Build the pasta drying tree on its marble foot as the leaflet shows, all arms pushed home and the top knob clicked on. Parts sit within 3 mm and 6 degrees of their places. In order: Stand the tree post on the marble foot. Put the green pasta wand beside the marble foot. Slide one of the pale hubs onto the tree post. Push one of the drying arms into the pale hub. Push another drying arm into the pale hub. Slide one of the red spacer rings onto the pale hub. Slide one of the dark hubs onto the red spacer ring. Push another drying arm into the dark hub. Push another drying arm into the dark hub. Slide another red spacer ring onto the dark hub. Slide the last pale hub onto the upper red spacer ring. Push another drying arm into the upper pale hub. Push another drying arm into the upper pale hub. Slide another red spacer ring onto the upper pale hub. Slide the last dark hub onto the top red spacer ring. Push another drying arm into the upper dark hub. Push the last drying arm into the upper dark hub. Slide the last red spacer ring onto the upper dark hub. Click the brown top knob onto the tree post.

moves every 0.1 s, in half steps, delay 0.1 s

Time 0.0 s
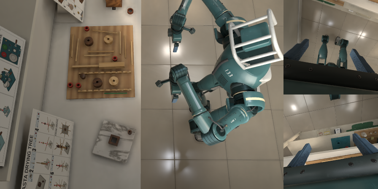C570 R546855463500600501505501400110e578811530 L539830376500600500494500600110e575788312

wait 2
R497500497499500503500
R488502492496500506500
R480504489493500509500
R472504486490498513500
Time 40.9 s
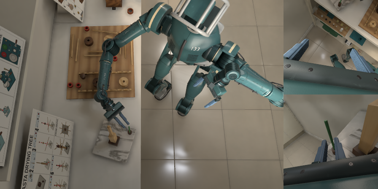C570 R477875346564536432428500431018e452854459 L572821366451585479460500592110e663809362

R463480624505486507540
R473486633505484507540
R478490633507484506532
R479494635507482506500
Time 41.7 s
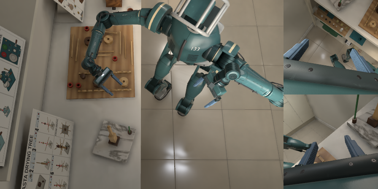C570 R464871400573546449443499418071e446844502 L572821366451585479460500592110e663809362

R474512635505482507500
R474514635505482507500
R474516635506482508500
R475518632506482508500
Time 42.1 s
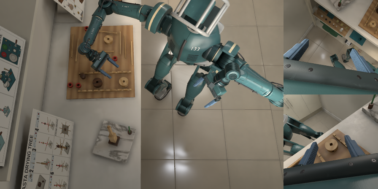C570 R459873428575552460453500412071e450834519 L572821366451585479460500592110e663809362

R475522632503482507500
R473526633503484507500
R473530633504484509500
R472534631504484509500
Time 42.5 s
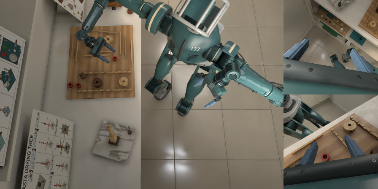C570 R454877456576558470464500407071e457822530 L572821366451585479460500592110e663809362

R474536628504484509500e522468526
R474538624503484507500
R476536614503484507500
R481530590503488507500
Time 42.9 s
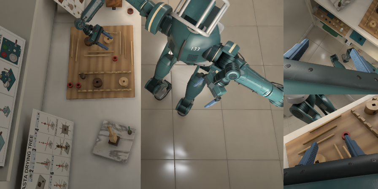C570 R449884482576562480474500403071e461816535 L572821366451585479460500592110e663809362

R487520557502492506500
R495512528
hold
hold
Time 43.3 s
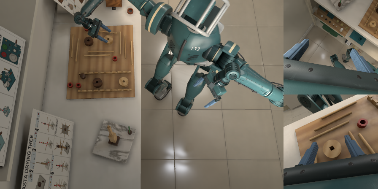C570 R447888493575565484479500402071e462815536 L572821366451585479460500592110e663809362

hold
R500510500
R498524501502500499500
R498542501
R498554501
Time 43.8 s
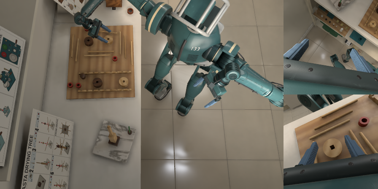C570 R447891493575565485479502402071e460817534 L572821366451585479460500592110e663809362

R501550502
R500536500
R500518500
R500504500500500500500
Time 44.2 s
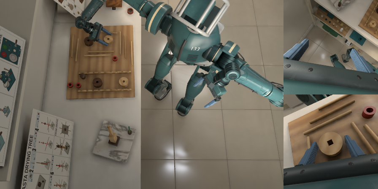C570 R447899494575564485479502402071e459820532 L572821366451585479460500592110e663809362

hold
R500500500500500500460
R500500500500500500460
R500500500500500500460
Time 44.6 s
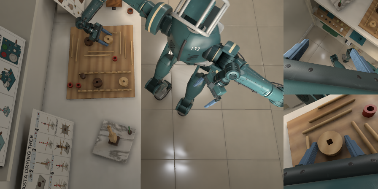C570 R447900494575564485479502402061e458820532 L572821366451585479460500592110e663809362

R500500500500500500460
R500500500500500500490
R500500500500500500490
R500500500500500500490
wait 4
R500482500
R500458500
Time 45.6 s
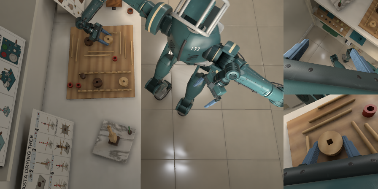C570 R447900494575564485479502402059e459820533 L572821366451585479460500592110e663809362

R499428498
R502408490500502500500
R506404458500512500500
R511412424499524498500
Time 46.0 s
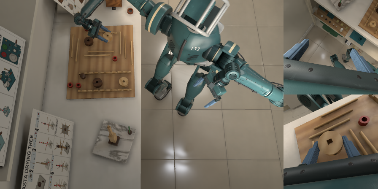C570 R447884492574565484477502403059e463813536 L572821366451585479460500592110e663809362

R513422397498532496500
R514428384499536498500
R514432379499538498500
R514434379499540498500
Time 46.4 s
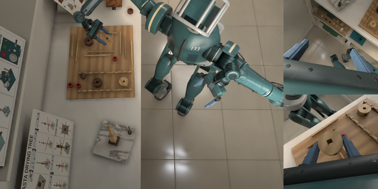C570 R449869470569565468456502410059e464811537 L572821366451585479460500592110e663809362

R514434377499540498500
R513434375499540498500
R511436376498540501500
R512436378498540501500
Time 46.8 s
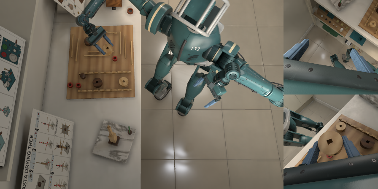C570 R452855444557565449432502426059e461815534 L572821366451585479460500592110e663809362

R512438378498540501500
R511438376498540501500
R509440377497540499500e445582406
R508438375497540499500e448566381
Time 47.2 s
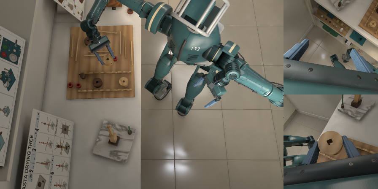C570 R454842418540565435414501448059e451830520 L572821366451585479460500592110e663809362

R508438375498540501500
R508440375498542501500
R508442375498542501500
R508444375499542503500
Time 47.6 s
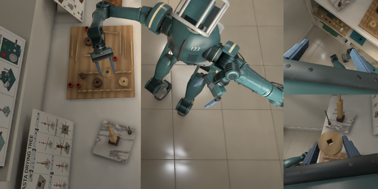C570 R456829393520564426403501475059e443835492 L572821366451585479460500592110e663809362

R508446373501542502500
R509448372500542500500
R509450372498542501500
R509452372499542503500
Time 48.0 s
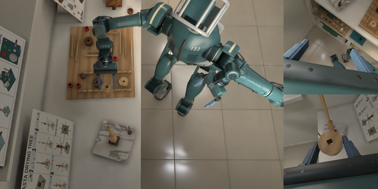C570 R457818367498565424400501504059e445826463 L572821366451585479460500592110e663809362

R509456372499542503500
R509460372501544502500
R508470375501544502500
R510478383500540504500
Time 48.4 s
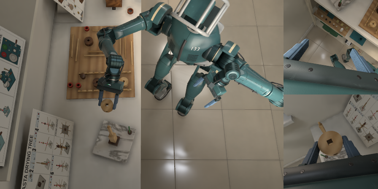C570 R459810344477565427405500530059e455817444 L572821366451585479460501592110e663809362

R508490410500530504500
R504498442500520504500
R499502472499510503500
R498502490
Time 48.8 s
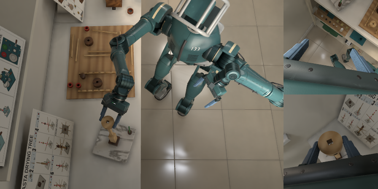C570 R460807324460564435414499551059e474807426 L572821366451585479460500592110e663809362

R497502499
hold
hold
hold
R498508501
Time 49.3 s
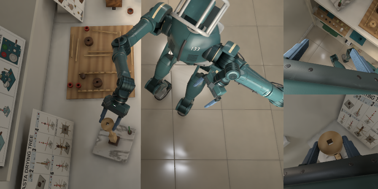C570 R460807324459564435414498552059e474807426 L572821366451585479460500592110e663809362

R498516501500502500500
R498522501
R500524500
R500526500
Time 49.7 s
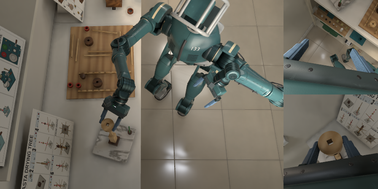C570 R460811324459564435415498552059e472810426 L572821366451585479460500592110e663809362

R500524500
R500520500
R500516500
R500512500
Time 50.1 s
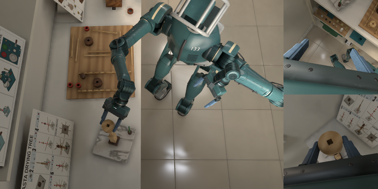C570 R460816324459564435415498552059e471812427 L572821366451585479460500592110e663809362

hold
hold
hold
R500512500
R500528500
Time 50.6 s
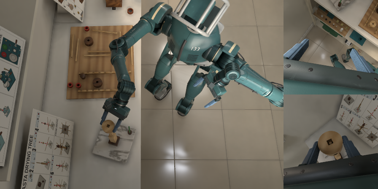C570 R460817324459564435415498552059e470813427 L572821366451585479460500592110e663809362

R498554501
R500574500
R500586500
R500588500
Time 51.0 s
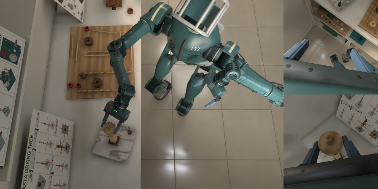C570 R460831324459564435415498552059e467822429 L572821366451585479460500592110e663809362

R500590500
R498592501
R500582500
R500568500
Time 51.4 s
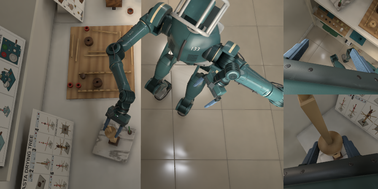C570 R460850324459564435415498552059e464832431 L572821366451585479460500592110e663809362

R501548502
R500530500
R500514500
R500504500500500500512
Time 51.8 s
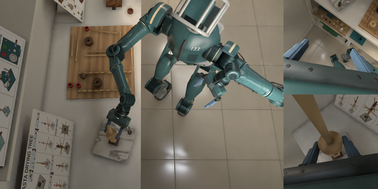C570 R460856324459563434414498552059e464835432 L572821366451585479460500592110e663809362

hold
hold
hold
hold
R500500500
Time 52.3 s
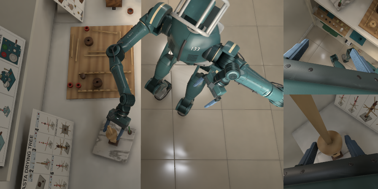C570 R460857324459564435414498552071e464835432 L572821366451585479460500592110e663809362

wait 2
R507490512
R515476526
R526452547
R532442565500500500460
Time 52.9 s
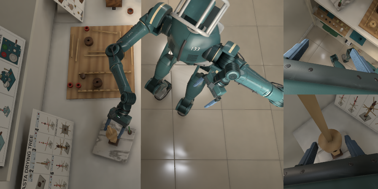C570 R462854328459564435415498552071e461834435 L572821366451585479460500592110e663809362

R521454580504498498460
R496480588507494497460
R465508597510490494500
R446528605512488493500
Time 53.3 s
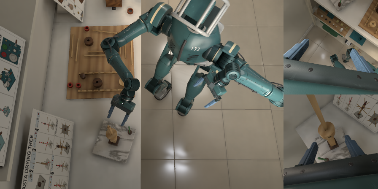C570 R465846345462566435413498549071e452833448 L572821366451585479460500592110e663809362

R440536610512488493500
R440536610515488494460
R438536611515488494500
R436538611515488494500
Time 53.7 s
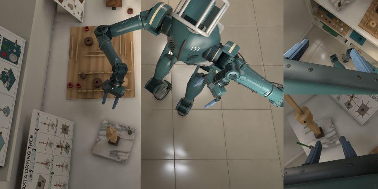C570 R452853368471573438409498541040e444836472 L572821366451585479460500592110e663809362

R436538611515488494500
R438534611515488494500
R438534611515486494500
R438534611515486494500
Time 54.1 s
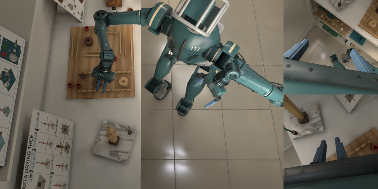C570 R439860391479580444406499533023e444835497 L572821366451585479460500592110e663809362

R438536611514488496500
R438536611514488496500
R438536611516488496500
R436534611516488496500
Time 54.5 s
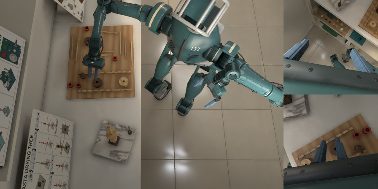C570 R427868415487586451403499524023e449831517 L572821366451585479460500592110e663809362

R438534611514488498500
R436534611514488498500
R437534609514486498500
R435534610514486498500
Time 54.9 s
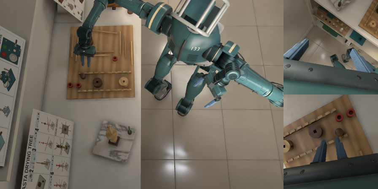C570 R414875439493591459401499515023e455825528 L572821366451585479460500592110e663809362

R435534610514488498500
R434536612515488500500
R436536611515488500500
R434534612515488500500
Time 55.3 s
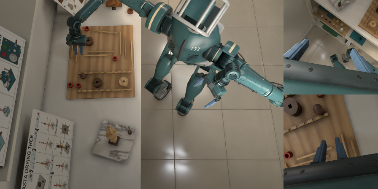C570 R401882463498595469400500506023e457823531 L572821366451585479460500592110e663809362

R438532606515488500500
R443530598513488501500
R457524574512490502500
R474516546507494501500
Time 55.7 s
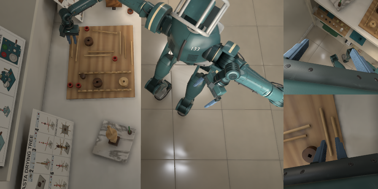C570 R389888485501598478400500497023e455825528 L572821366451585479460500592110e663809362

R487506521
hold
hold
hold
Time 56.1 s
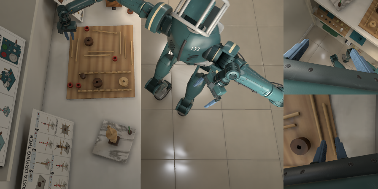C570 R386890489501598480400500496023e455826528 L572821366451585479460500592110e663809362

hold
R500510500
R500524500501500502500
R500542500
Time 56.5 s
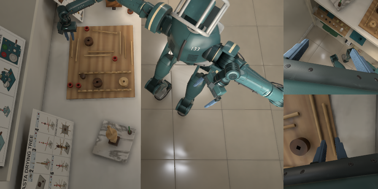C570 R386892489501598480400500496023e455826528 L572821366451585479460500592110e663809362

R500554500
R498548501
R498532501
R500516500
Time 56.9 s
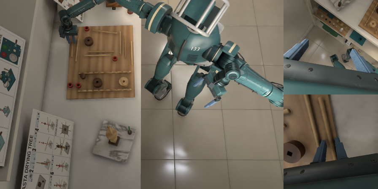C570 R386901489500598481400499495023e454828526 L572821366451585479460500592110e663809362

hold
hold
R500500500500500500477
hold
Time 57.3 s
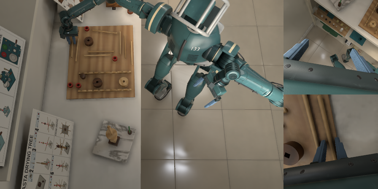C570 R386902489500598481400499495019e454828526 L572821366451585479460500592110e663809362

hold
hold
hold
hold
R500484500
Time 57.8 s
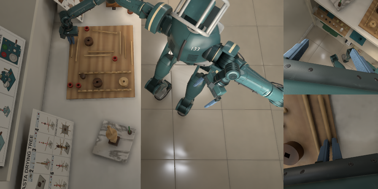C570 R386902489500598481400499495008e454828526 L572821366451585479460500592110e663809362

R500464500
R500434500
R501418502
R501428502
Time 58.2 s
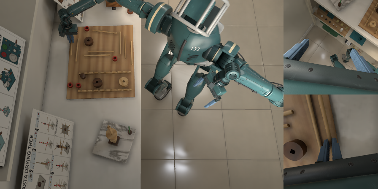C570 R386892489500598481400499496008e455825528 L572821366451585479460500592110e663809362

R500452500
R500476500
hold
hold
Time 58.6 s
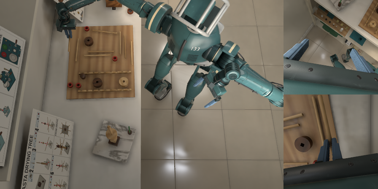C570 R386883489500598481400499496008e455825528 L572821366451585479460500592110e663809362

R500500500
hold
R500492500e499494498 L500492500e500492500
R500480500e499482498 L500480500e500480500
R500466500e499466498 L500466500e500466500
R500456500e499458498 L500456500e499458498
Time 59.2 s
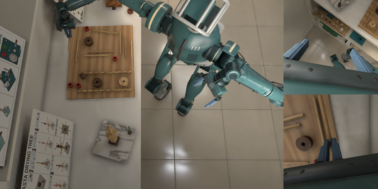C570 R386880489500598481400499496008e455821528 L572819366451585479460500592110e663805362

R500444500e500454500 L500444500e497450497
R500446500e499454498 L500446500e497450499
R500454500e499454498 L500452500e500454500
R501456502e499456498 L500456500e500456500
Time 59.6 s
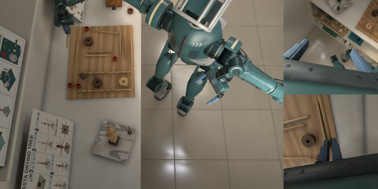C570 R386869489500598481400499496008e455811528 L572807366451585479460500592110e663795362

R500458500e499458498 L500460500e500458500
R500456500e500458500 L500458500e500458500
R500460500e499458498 L500460500e500458500
R500458500e499456498 L500458500e500458500
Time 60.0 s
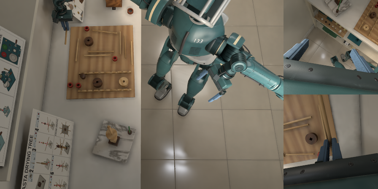C570 R386860489500598481400499496008e455802528 L572799366451585479460500592110e663786362

R500458500e499456498 L500458500e500456500
R500458500e499456498 L500456500e501456502
R500462500e499460498 L500462500e503460501
R501474502e499462498 L500474500e505468502
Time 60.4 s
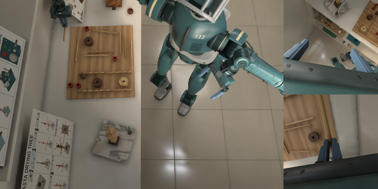C570 R386852489500598481400499496008e455793528 L572789366451585479460500592110e663777362

R500486500e497476499 L500488500
hold
hold
hold
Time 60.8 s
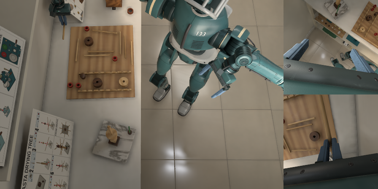C570 R386849489500598481400500496008e455790528 L572787366451585479460500592110e663775362

hold
hold
B506503508
B518510524
B532517542
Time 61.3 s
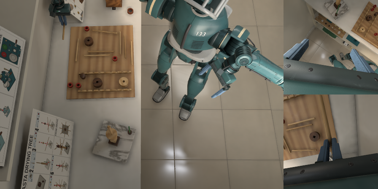C570 R385849485501598480400499494008e453790522 L573787365452585478459501591110e666775362

B543523556
B549527564
B549528566
B545525561
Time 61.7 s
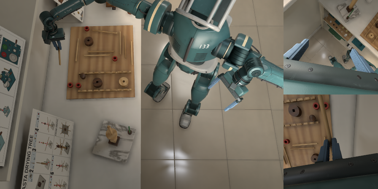C570 R383850432504598481403500478008e443791478 L587787345456585470444500583110e680775357

B538521551
B526513534
B511506515
hold
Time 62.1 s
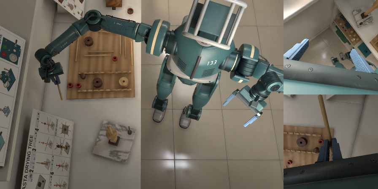C570 R387849392506598482406500466008e440791451 L601788331460585465434500576110e689775356

hold
hold
hold
hold
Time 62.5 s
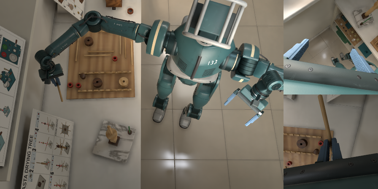C570 R387849393506598482406499465008e441790451 L601787332460585465434500575110e689775357

hold
hold
hold
R510502487501502497500
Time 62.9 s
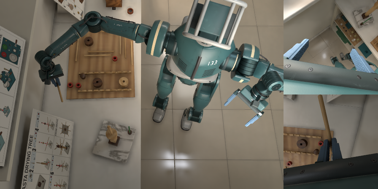C570 R387849392506598482406500465008e441790451 L601787332460585465434500575110e689775356

R523502471503506492500
R543504443505510487500
R562506420506514482500
R573510406506518478500
